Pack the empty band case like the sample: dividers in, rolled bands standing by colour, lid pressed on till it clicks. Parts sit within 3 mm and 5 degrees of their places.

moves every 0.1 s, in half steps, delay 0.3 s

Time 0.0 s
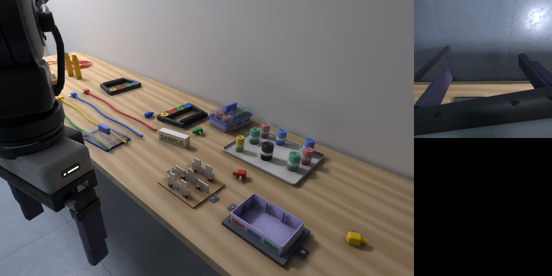C531 R457568311500600500415500553110e413510389

hold
B504499500
B515498500
B531496500
B545494500
B555492500
B560492500
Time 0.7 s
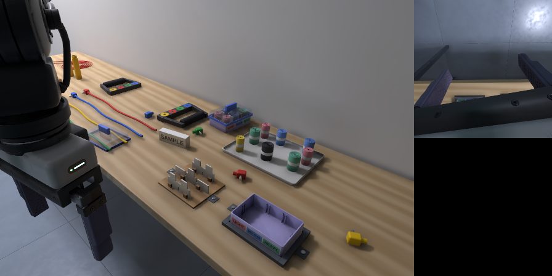C531 R462568317500600501415500553110e417510393

B561492500
B556492500
B547493500
B535495500
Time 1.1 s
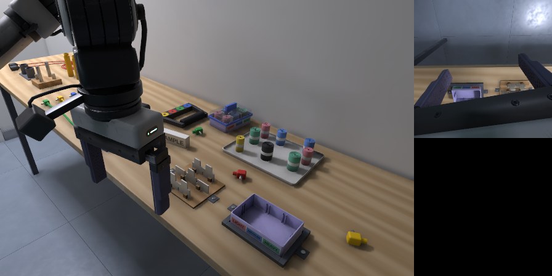C531 R476568334500600500415500552110e432510412

B520498500
hold
hold
hold
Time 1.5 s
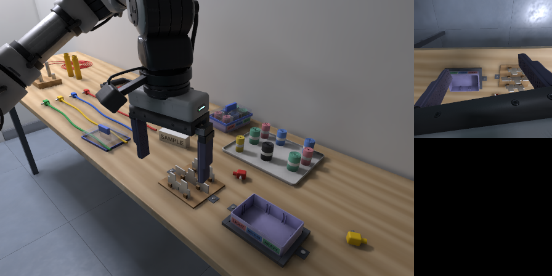C531 R487568346499600500415500552110e443510424

hold
hold
hold
hold
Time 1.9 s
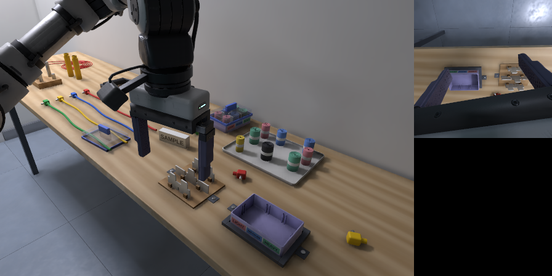C531 R486568346500600500415500552110e442510424

R501506508497494500460e500512513
R501512517493488499460e497528529
R501520527489480498460e491546548
R500528537486474498500e486562559
R502532544483468498500e482580567
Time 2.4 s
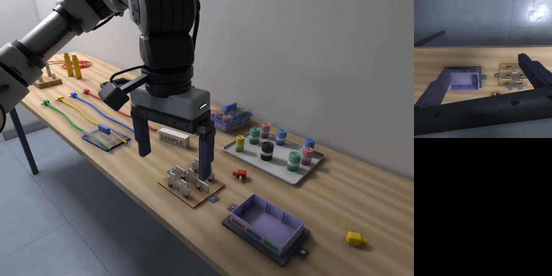C531 R486569347500600499413500550110e442513427

R502534547483466498460e478592568
R504534548481466497460e465578562
R504534548481466497466
R502534547483466498500
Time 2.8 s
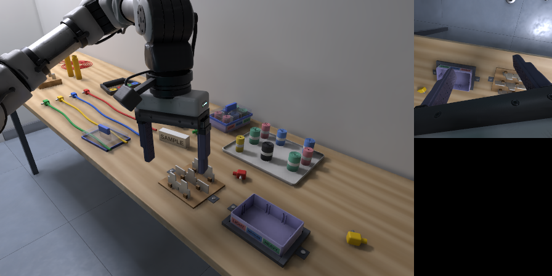C531 R487575355503599488405506532079e439528440

R502534547483466498500
R505534546481466497500
R504534548481466497500
R504532548481468497500
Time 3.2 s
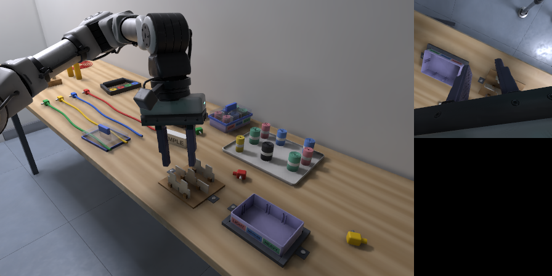C531 R487582364509597477401510506038e427538451

R504532548481468497500
R505534549481466497500
R505534549482466500500
R505532549482466500500
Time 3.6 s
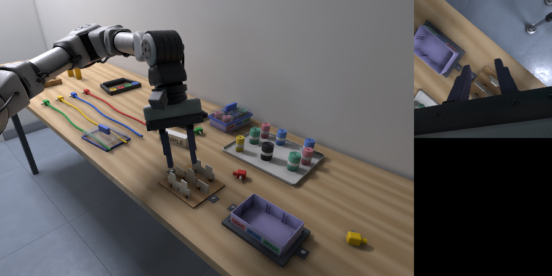C531 R488589374518593467403512481038e414548459

R505532549481466497500
R505532549481466497500
R505532549483466498500
R505530549484468497500
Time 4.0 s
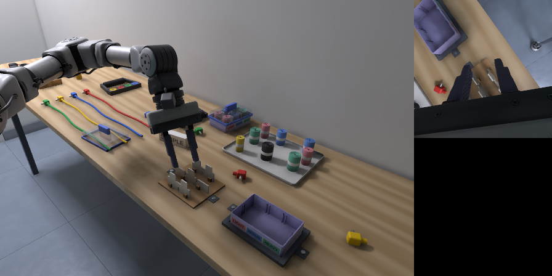C531 R489597386529587460412508453038e400557463

R505528544484470497500
R504522535489478498500
R502514523493484499500
R501506511
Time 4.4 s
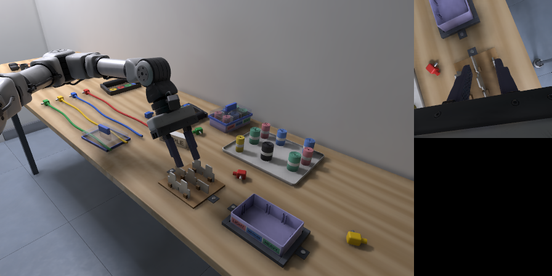C531 R490603396540581457425502433038e387566463

R500502503
R500502500500500500500
R500500500
R502502501500500500486
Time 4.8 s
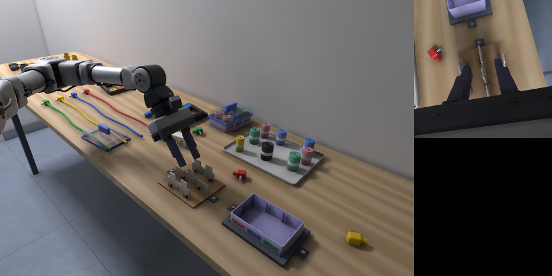C531 R490605399544579458430500428038e384568463

R506512502
R510528503
R509542502
R504548501
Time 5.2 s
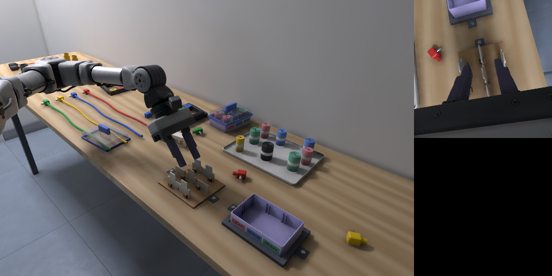C531 R491606399544579458430500428038e384569463

R503544500
R502534501500498500476
R500520500
R500508500500500500500
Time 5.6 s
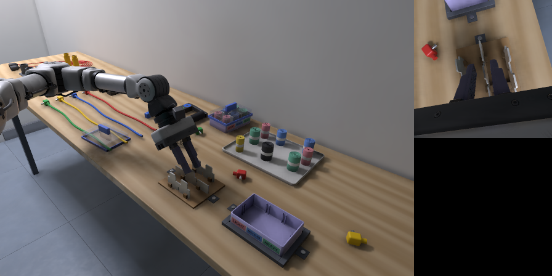C531 R492614399544579458430500428024e385573463

hold
hold
R500486500
R500466500
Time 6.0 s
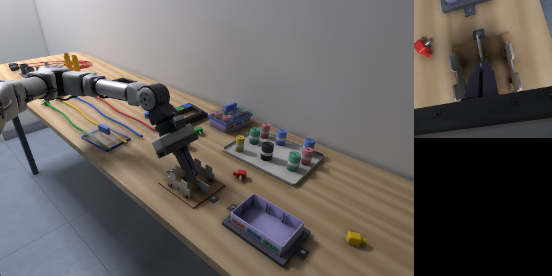C531 R492618399544579458431500428002e385574462

R501438498
R507422495
R529438472
R557468449
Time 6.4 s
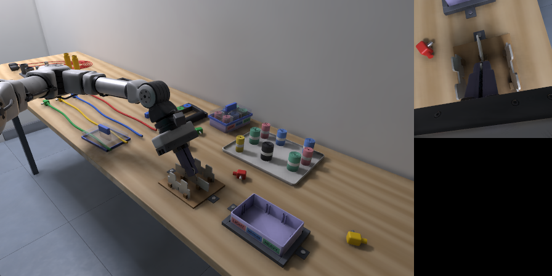C531 R492613399544579458431500428002e385571463

R576494433
R580504429e612494480
R578508427e606504475
R578510427e604502468
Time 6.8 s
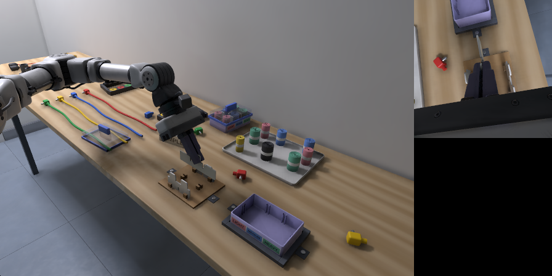C531 R500602392544580458431500428002e400564462

R580512429e602496461
R578512430
R574510435
R568510440
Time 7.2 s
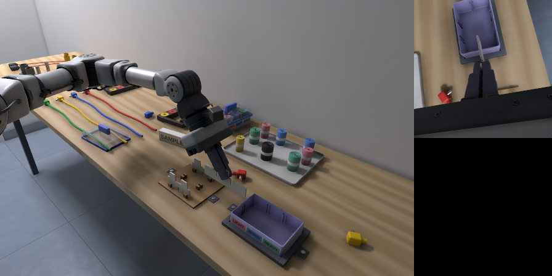C531 R519605376544580458431500428002e422564456

R552508455
R535504469
R517500486
hold
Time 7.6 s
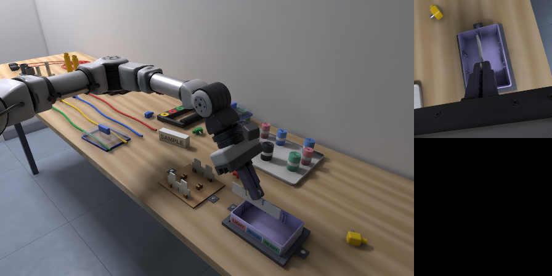C531 R532607364544580458431500428002e439564447

hold
hold
R501512498
R504522498498500499500
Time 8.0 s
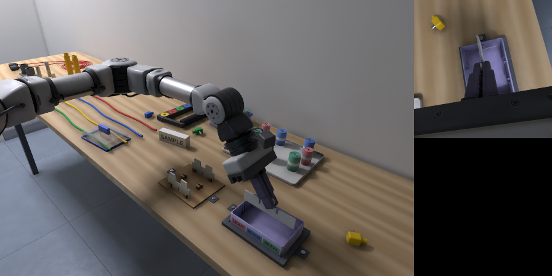C531 R535607362544579458431500428002e441564445

R503530500
R502530501
R500530500
R500528500
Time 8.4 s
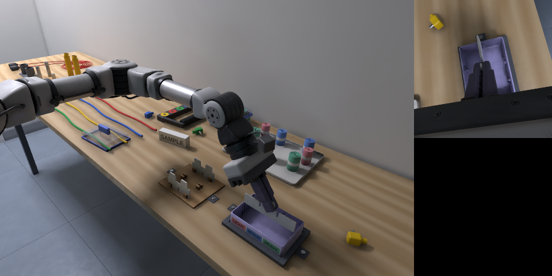C531 R536611361545579458431500428002e441566445

R500528500
R500524500
R500514500
hold
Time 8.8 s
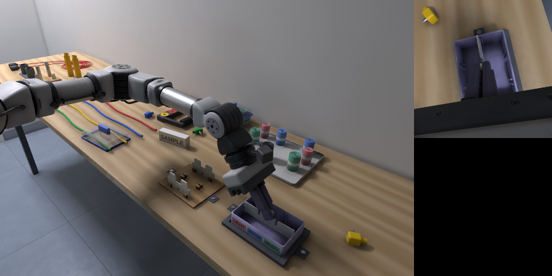C531 R536617361545579458431500428002e441569445

hold
R500502500500500500512
hold
hold
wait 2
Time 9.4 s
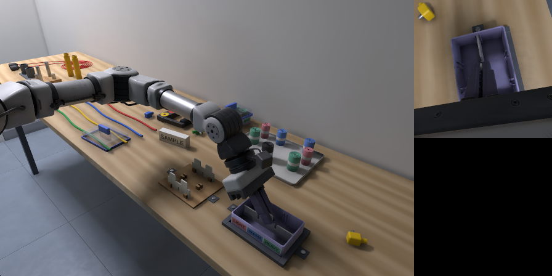C531 R536618361544579458431500428002e441570444

hold
hold
hold
R500482500
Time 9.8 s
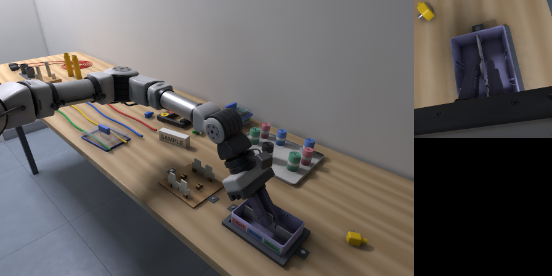C531 R535618361544579458431500428014e441570444

R499460502500500500510
R492434509
R485424521
R464448548
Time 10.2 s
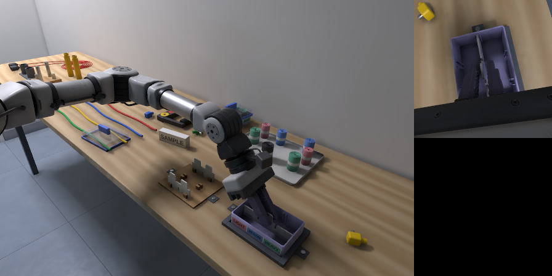C531 R535615361545579458431500428014e441568445

R443482572
R431504586
R429508589
R430510590
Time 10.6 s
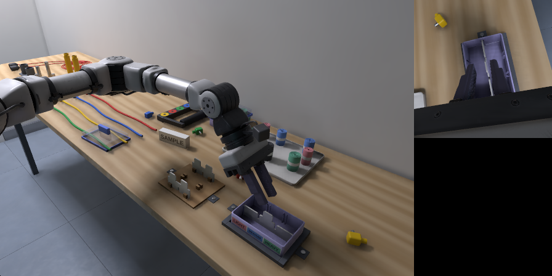C531 R530604368545579458431501428024e431563451

R432508589
R432508589
R432508589
R436508584
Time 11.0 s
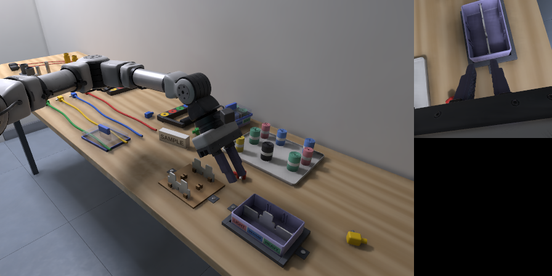C531 R515605387545579458431501428024e410566460

R440508575
R455506559
R468504541
R486502520
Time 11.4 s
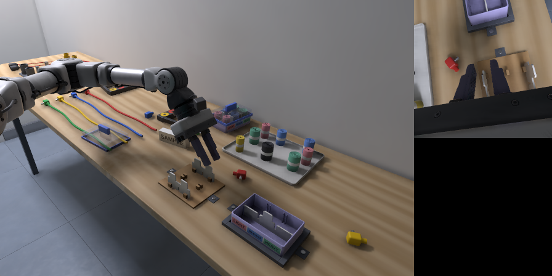C531 R501607405545579457431500428024e390570463

R495500506
R500500500
hold
R500504500
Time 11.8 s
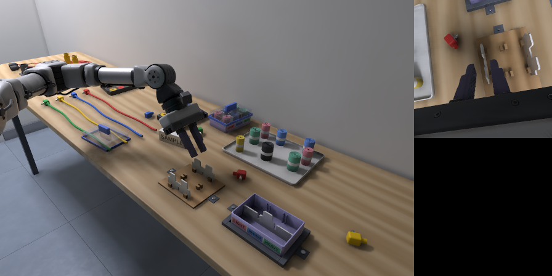C531 R496608412545579457431500428024e384571463

R500518500
R497534500
R497540500
R500536500500500500476
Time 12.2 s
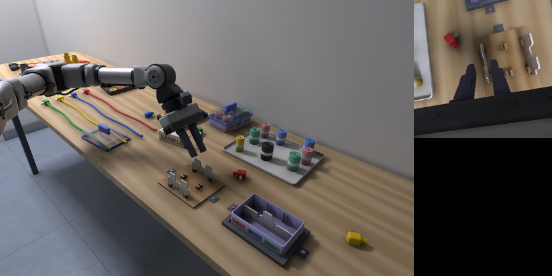C531 R496609412544579457431500428024e384571463

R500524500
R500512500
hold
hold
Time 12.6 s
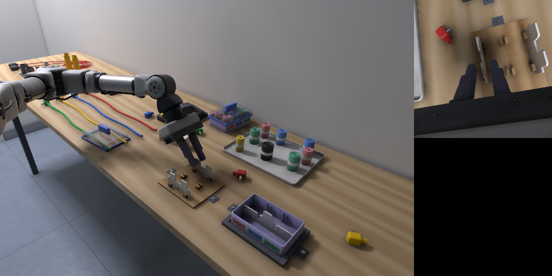C531 R495616412544579457430500428016e383575462

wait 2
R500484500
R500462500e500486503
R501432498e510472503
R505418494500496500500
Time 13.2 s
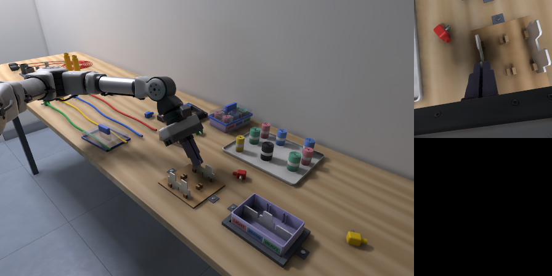C531 R495615412544579457430500428002e383574462

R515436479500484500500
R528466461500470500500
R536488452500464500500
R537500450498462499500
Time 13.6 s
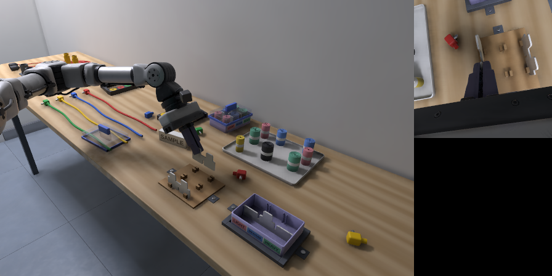C531 R496602411545579459432500426003e385567463

R536504452498462499500
R535504453498462499500
R535502453500462500500
R533504452499462502500
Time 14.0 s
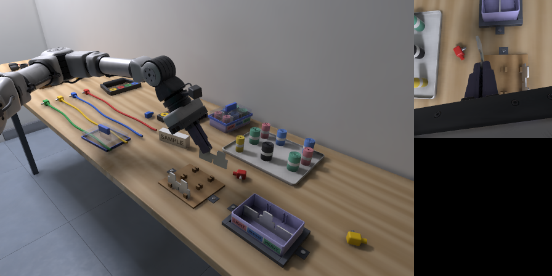C531 R504600400555579473456500410002e395559463

R535504453500460500500
R535504453500460500500
R535504453500460500500
R535504453500462500500
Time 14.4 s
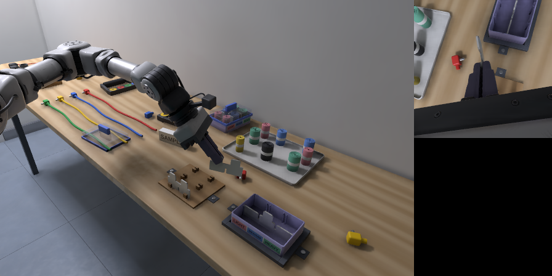C531 R511601392560579487479500402002e412555460

R532504454500462500500
R532504454500462500500
R532502454500460500500
R532502454500460500500
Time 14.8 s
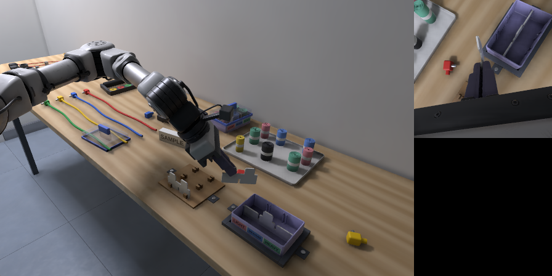C531 R518602382561579505507500400002e432554451

R532504454498462499500
R532504454498462499500
R530504452500462500500
R530502452500462500500
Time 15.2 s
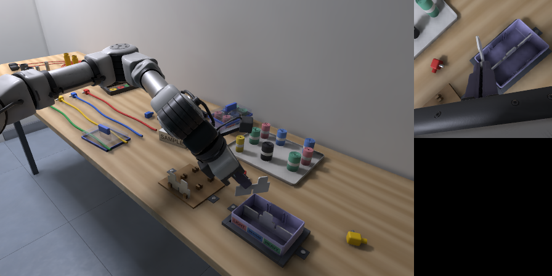C531 R526602371557579523538500407002e450554437

R529504454500464500500
R525504458500468500500e546494421
R519502469500476500500e532480438
R513500479500484500500e518480460
